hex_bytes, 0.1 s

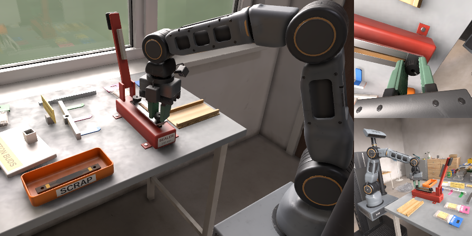R -27 416 691, 0 100 -1, 90 0 -44, 23. Camera 504, 3 53 85, 100 -5 0

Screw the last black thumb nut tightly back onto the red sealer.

800800800804801AA8FFF
